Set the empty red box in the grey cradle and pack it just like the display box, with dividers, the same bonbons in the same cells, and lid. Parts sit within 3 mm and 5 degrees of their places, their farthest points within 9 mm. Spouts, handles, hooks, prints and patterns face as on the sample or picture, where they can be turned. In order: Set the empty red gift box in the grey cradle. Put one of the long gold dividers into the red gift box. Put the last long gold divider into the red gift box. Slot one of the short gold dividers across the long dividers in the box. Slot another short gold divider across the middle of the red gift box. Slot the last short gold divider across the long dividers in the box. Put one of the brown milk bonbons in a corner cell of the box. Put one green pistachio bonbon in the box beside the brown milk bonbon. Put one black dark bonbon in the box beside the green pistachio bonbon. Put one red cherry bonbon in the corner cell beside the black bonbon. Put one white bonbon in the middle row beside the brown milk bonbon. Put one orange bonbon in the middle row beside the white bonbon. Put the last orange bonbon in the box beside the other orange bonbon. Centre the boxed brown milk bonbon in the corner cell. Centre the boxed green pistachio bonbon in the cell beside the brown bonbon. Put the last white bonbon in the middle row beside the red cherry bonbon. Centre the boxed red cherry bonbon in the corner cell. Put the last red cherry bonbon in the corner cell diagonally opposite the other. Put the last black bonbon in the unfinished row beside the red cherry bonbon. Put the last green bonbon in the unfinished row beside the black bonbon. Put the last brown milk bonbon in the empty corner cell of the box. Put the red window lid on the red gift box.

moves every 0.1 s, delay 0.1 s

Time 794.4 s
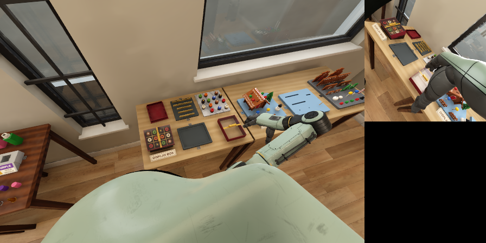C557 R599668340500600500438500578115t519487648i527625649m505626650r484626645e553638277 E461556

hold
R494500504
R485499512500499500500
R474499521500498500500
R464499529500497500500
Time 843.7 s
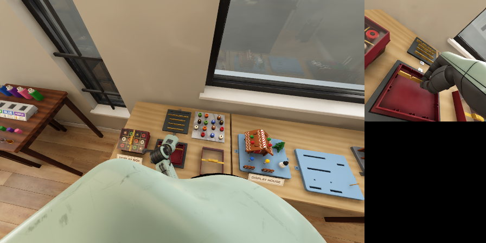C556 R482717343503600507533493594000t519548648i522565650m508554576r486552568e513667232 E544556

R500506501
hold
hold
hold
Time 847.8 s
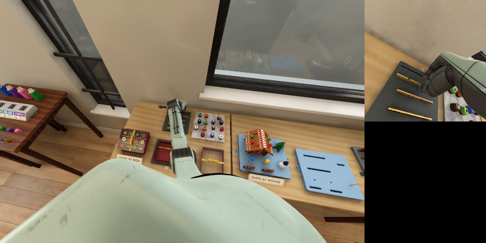C556 R495718412500600499533501594005t519539648i521573650m508553590r487548579e501648298 E544556

hold
hold
hold
R500505500
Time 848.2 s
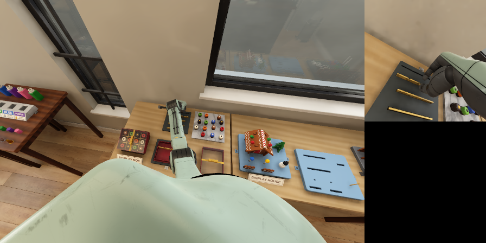C557 R494718412500600500533500594005t519539648i521573650m508553590r487548579e501648297 E544556

R500509500
R500510500
R500509500
R500506499
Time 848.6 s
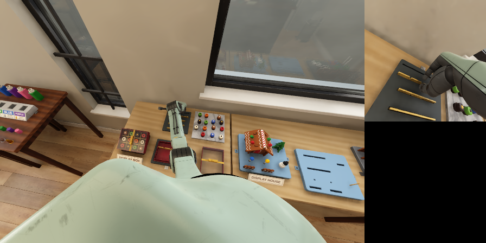C557 R494723412500600500533500594005t519539648i521573650m508553590r487548579e501648298 E544556

hold
hold
Rt500501500i500498500
Rt501505500i501494500
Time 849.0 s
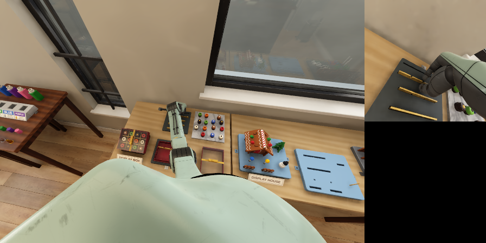C556 R494723412500600500533500594004t519539649i521573650m508553590r487548579e501648298 E544556

hold
Rt500504500i501494500
Rt500504500i501494500
Rt500504500
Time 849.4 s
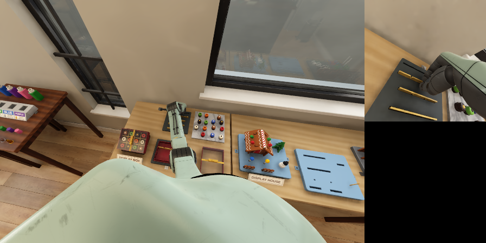C556 R494723412500600500533500594000t520545649i522565651m508553590r487548579e501648298 E544556

R500498500t500504500i500496499
R500490500t500501499i500496498m500500499
R500482496t500505498i501492498m500499497r500501498
R497480483t501507497i502491497m500499496r500500496
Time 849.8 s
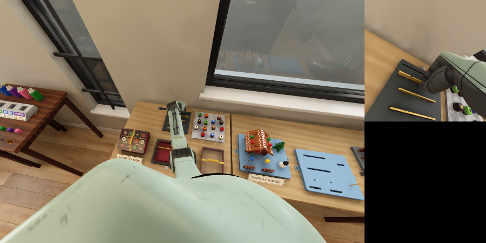C557 R494717410500600500533500594000t519546648i522563651m508552588r487549578e501649296 E544556

R495484470m500500496
R493489461t501508498m500500496r500500497
R492493454500500500500m500500496r500500497
R491496450m500500496r500500497
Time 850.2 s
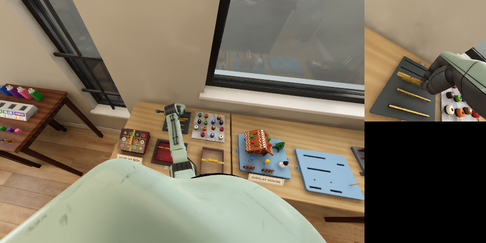C556 R491713392500600501533499594000t520546648i523563650m508552583r487549574e501658280 E544556

R491498448500500500500m500500496r500500497
R491499448m500500496r500501497
R491500449
R491501449m500501497r500501497
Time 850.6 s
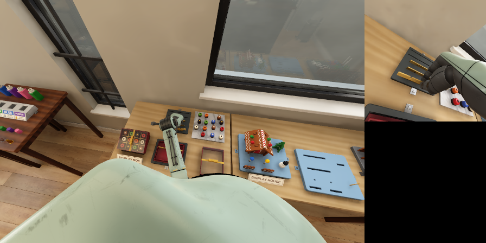C556 R487712373500600502533498594000t520546649i523563650m508552578r487549571e504665259 E544556

R491501448
R491501449
R491501449m500501499r499502499
R491502449500500500500
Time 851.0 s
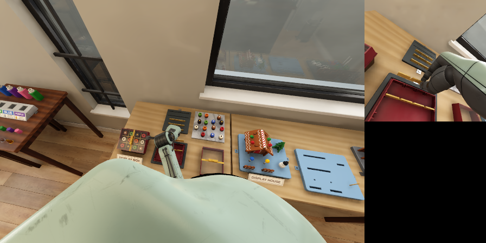C556 R483712351500600502533498594000t520546649i523563650m508554576r487550568e509667240 E544556

R491503449
R493505459
R496509475
R498509488
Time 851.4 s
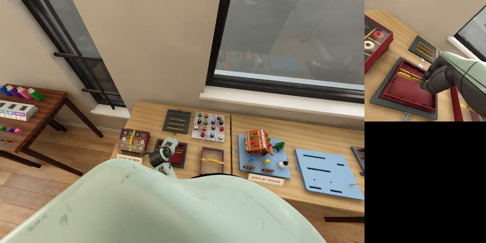C556 R480714334500600503533497594000t520546649i523563650m508554576r486552568e516666228 E544556

R498506496
hold
hold
hold
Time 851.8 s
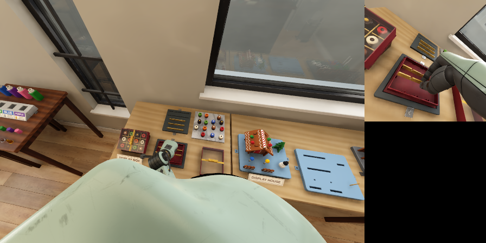C556 R480716333500600502533498594000t520546649i523563650m508554576r486552568e516666227 E544556

R501500500500501500500
R501501501500502500500
R500503502500502500500
R500506502
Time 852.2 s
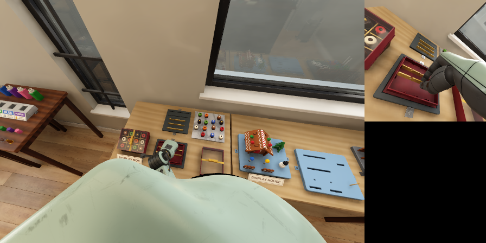C556 R480716333500600502535498594000t520546649i523563650m508554576r486552568e516666227 E544556

R500507500
R500506500
hold
R501501500
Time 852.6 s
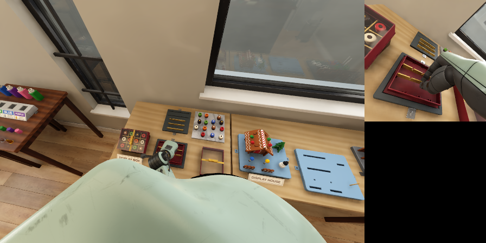C556 R480719333500600502535498594000t520546649i523563650m508554576r486552568e516666228 E544556

hold
Rt502507498i500493498r500500499
hold
R498500499
R497500498
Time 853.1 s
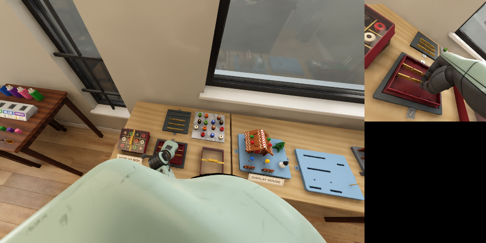C556 R480719333500600502535498593000t520546649i522563651m508554576r486552567e516666227 E544556

hold
R499501500
R499503500
R499504500
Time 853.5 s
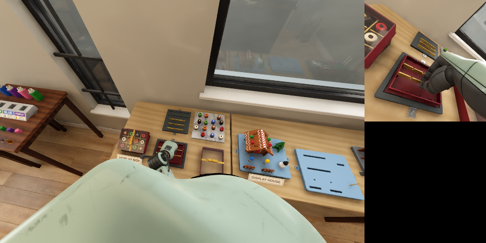C556 R479719333500600502535498593000t519547648i522564651m508554576r486552567e516666228 E544556

hold
hold
R499500500
hold
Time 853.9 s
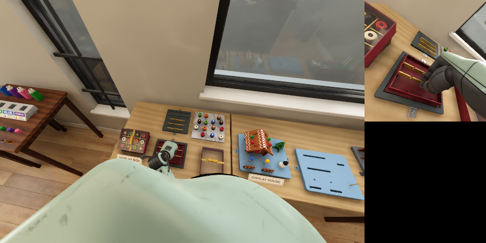C556 R479720333501600502535498593000t519547648i522564651m508554576r486552567e516666227 E544556

hold
R499502500
R500505500
R499506500
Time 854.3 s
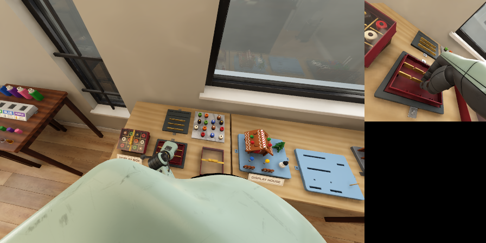C556 R480721333501600502535498593000t519547648i522564651m508554576r486552567e516666227 E544556

R499505500
hold
R500501500
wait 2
Rt501504499i500496499
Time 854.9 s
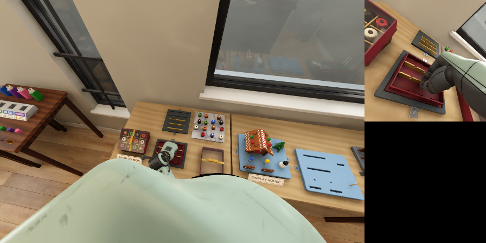C556 R480722333500600502535498594000t519546649i522564651m508554576r486552567e516666227 E544556

R500500500t500499500i500499500
Ri500501500
R500499500t500499500
Ri500502500
R500498500t500499500i499504500
R500491500t501495500i499509500m500500501r500500501
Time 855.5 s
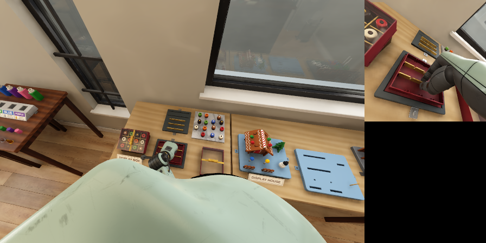C556 R480721333500600502535498594000t519544649i522564651m508554576r486552567e516666227 E544556

R500483502t501492500i498516499m500499506r500498506
R502477513t500494500i498512499m500500507r500499506
R506477526t500498500i500504500m500499508r500499506
R508483539499499500500t500501500i500498500m500501504r501499506
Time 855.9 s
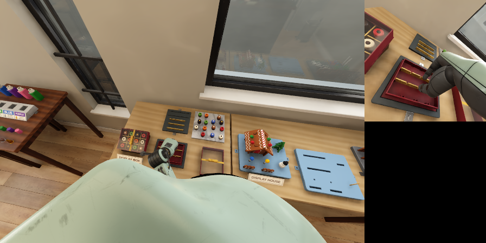C556 R481712341500600502535498594008t519538649i521576651m508553584r486550574e513667232 E544556

R509492546i500496500m500500503r501499505
R510497549i500498500m500500503r500499504
R510499549500499500500
R510500549
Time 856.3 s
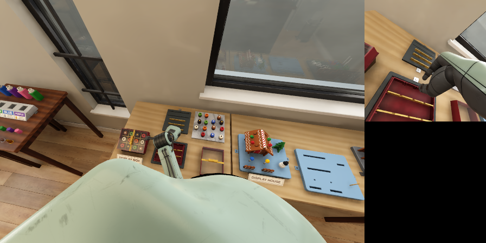C556 R486710362500600500534500594006t520539649i521574650m508553588r486549579e506667248 E544556

R510502548m500499502r500500501
R510508546500499500500
R509513542
R505516527
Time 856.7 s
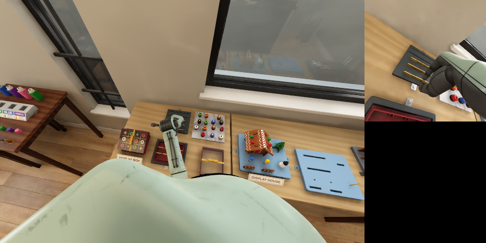C557 R490714379500600499533501594005t520539649i521573650m508552589r486549580e503663266 E544556

R501517510
R500511501
R500504499
hold
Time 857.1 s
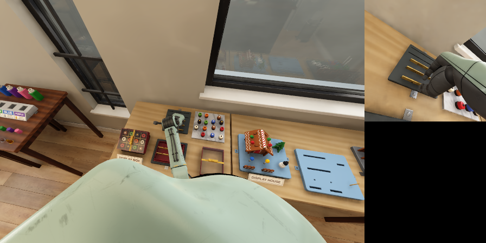C556 R490718382500600500533500594005t520539649i521573650m508552589r486549580e503663268 E544556

hold
R499505500
R499509499
R500510499
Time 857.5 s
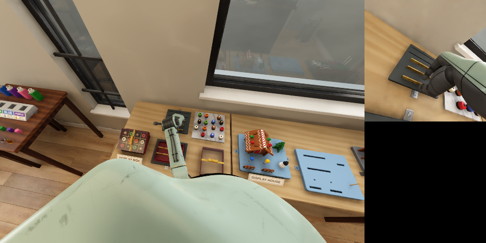C556 R490720382500600500533500594005t520539649i521573650m508552589r486549580e503663268 E544556

R500509499
R500506500
hold
hold
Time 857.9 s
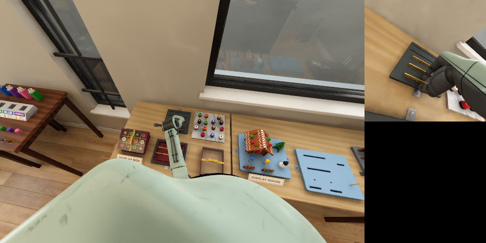C556 R490723382500600500533500594005t520539649i521573650m508552589r486549580e503663268 E544556

hold
Rt500504500i501496500
Rt500505500i501494500
Rt500505500i501494500
Rt500505500i501494500
Rt500505500i501494500
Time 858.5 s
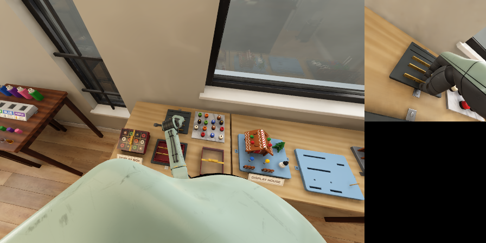C556 R490723382500600500533500594000t520544649i522568651m508552589r486549580e503663268 E544556

Rt500505500
R500494499t500501499i500497499
R500485498500499500500t500505498i500493498m500500499r500500499
R500482494500494500500t501508497i501491497m500499496r500500496
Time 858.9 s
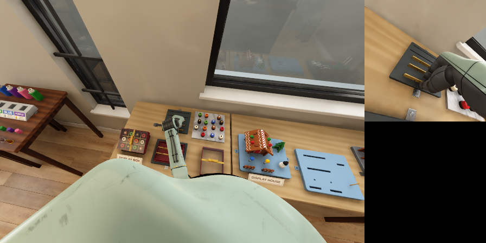C557 R490720382500600500532500595000t520546649i522564651m508552589r486549580e503663267 E544556

R501485488500488500500
R502490484500484500500t501509497i502491497m500500496r500500496
R501494483500482500500m500500496r500500497
R501497483500482500500t501508498m500500496r500500497
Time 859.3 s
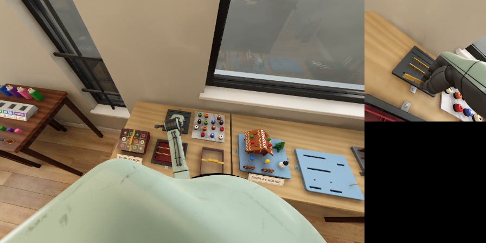C556 R490715376500600500510500599000t520547648i523564651m508552584r486549574e506665260 E544556

R500498483500482500500m500500496r500501497
R501499483500482500500
R501499483500483500500m500500496r500501497
R501499482500483501500
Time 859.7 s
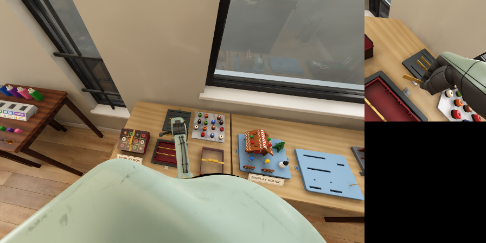C556 R490714369500600501486499599000t520547649i523564651m508552580r486550572e508666253 E544556

R501499483500482501500m500501497r500501497
R501500482500482500500
R501500483500483500500
R501500483500483500500m500501499r500501499
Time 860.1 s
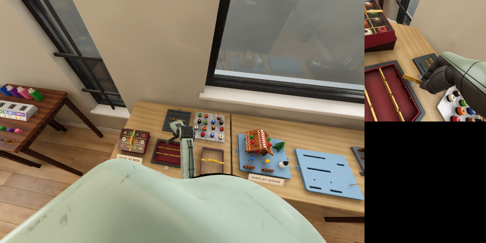C556 R490714361500600501461499592000t520547649i523564651m508553576r486551568e509667248 E544556

R501500482499482500500
R501500483499482500500
R501500483500482500500
R501500483500483500500
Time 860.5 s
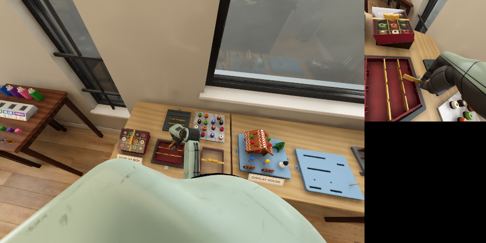C556 R491714353499600501437499578000t520547649i523564651m508554576r486552568e509667247 E544556

R501500483499483500500
R501500483499482500500
R501500483499482500500
R501501483499483500500
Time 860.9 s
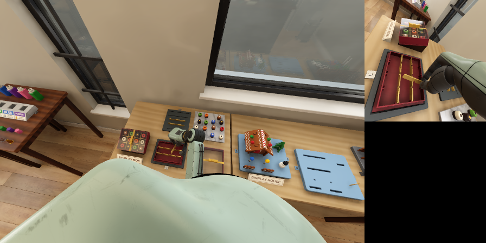C556 R491714345499600501417498556000t520547649i523564651m508554576r486552568e510667247 E544556

R501501482499482500500
R500502485499484501500
R501504489499489500500
R501505494499494500500
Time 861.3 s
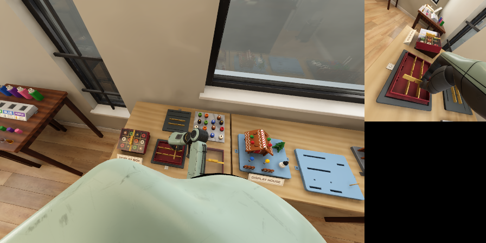C556 R491714339498600501407498537000t520547649i523564651m508554576r486552568e510667247 E544556

R500503498500497500500
R500500500500499500500
hold
R500500500
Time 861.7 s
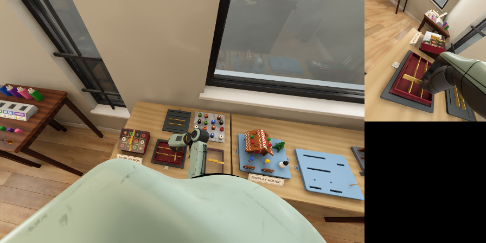C556 R491715338498600501406498533000t520547649i523564651m508554576r486552568e510667248 E544556

R500501499500502503500
R501501499502504508500
R501502499502505508500
R500505499501503504500
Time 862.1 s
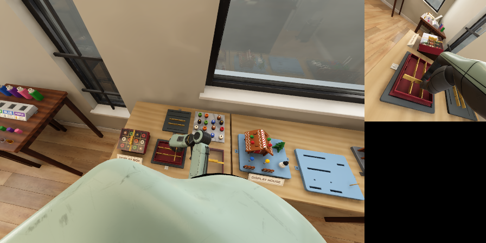C556 R491716337490599503408490537000t520547649i523564651m508554576r486552568e510667245 E544556

R499507499
R499507500
R500505500t502508497
R500502500
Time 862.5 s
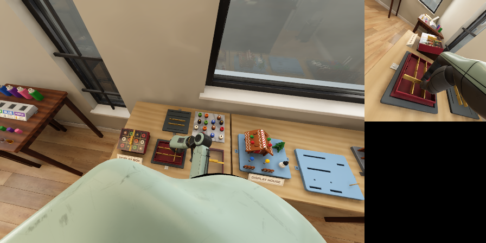C556 R491719337489599503408489538000t520547649i523564651m508554576r486552568e510667244 E544556

hold
hold
hold
R500503500
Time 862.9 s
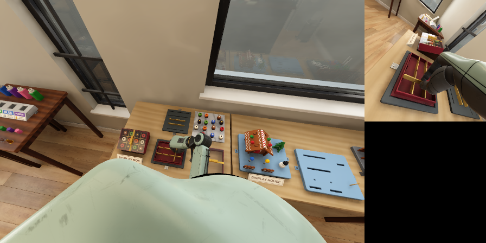C556 R491719337489599503408489538000t520547648i523564651m508554576r486552568e510667245 E544556

R501507501
R501509501
R500509500
hold
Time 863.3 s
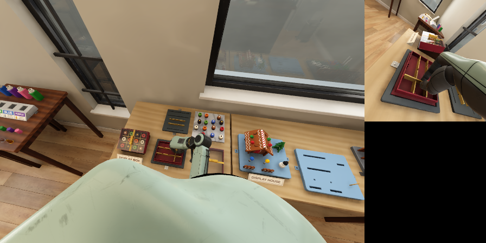C556 R491722338489599503408489538000t520547648i523564651m508554576r486552568e510667245 E544556

hold
hold
Rt501504499i500496499
R500500500t501500500i500499500
Rt500499500i500501500
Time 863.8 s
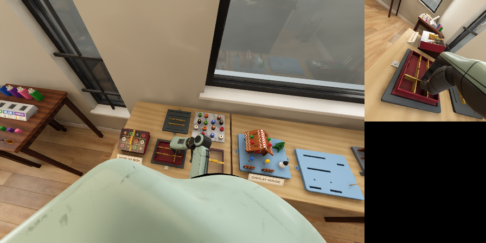C556 R491722337489599503408489538000t520546648i523564651m508554576r486552568e510667245 E544556

R500499500t500499500
Rt500499500i500501500
R500497500i499505501
R500490500t501496499i499510500m500500501r500500501
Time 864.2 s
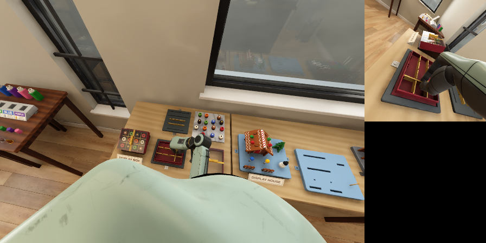C556 R491721337489599503408489538000t520543649i523563651m508554576r486552568e510667245 E544556

R500483501500501500500t500493500i498516499m500499506r500498505
R500479508500506500500i498511498m500498509r500497508
R500479515499512500500t500498500i499504499m500499504r500497508
R500485520499516500500t500501500i500498500m500498505r500499506
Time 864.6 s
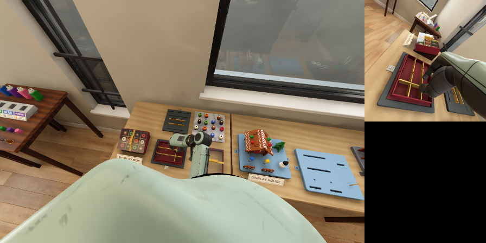C556 R491713341490599503412489546008t520537649i521576650m508552583r486549575e510667245 E544556

R500492522499517499500i500497501m500499504r500500504
R500496522499518499500
R500497522499518499500i500499500m500501502
R500498522500518499500m500501502r500500501
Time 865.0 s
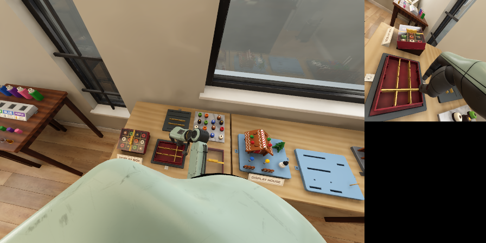C556 R491710352493600503430492571005t520539649i521573650m508551587r486549579e510667247 E544556

R500499522500518499500
R499499522500518500500m499501502
R500499522499518499500
R500500522499518499500
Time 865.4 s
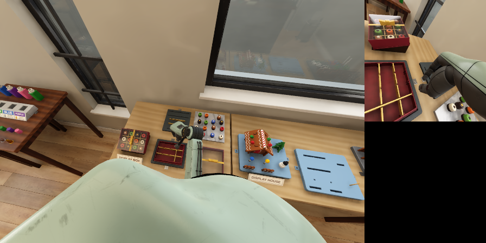C556 R491710360494600503449494586005t520539649i521573650m508552589r486548580e510666250 E544556

R500500522499518499500
R500500522499518499500
R499500522500518499500
R499501522500517499500
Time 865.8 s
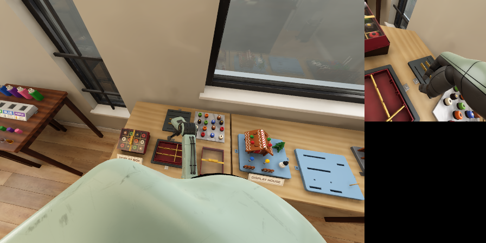C556 R491710370496600503474496596005t520539649i521573650m508552589r486548580e509666255 E544556

R500501522499517499500
R500501522499518499500
R500501522499518499500
R500502523499518499500
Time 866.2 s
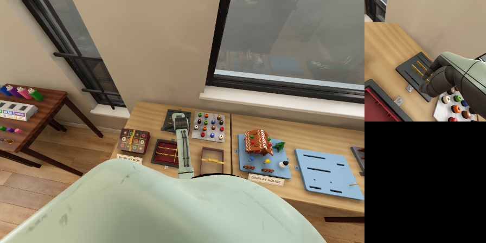C556 R492711380498600501501499600005t520539649i521573650m508552589r486548580e506664264 E544556

R500503523499518499500
R500506522499518499500
R499509520500517499500
R500514514500512499500
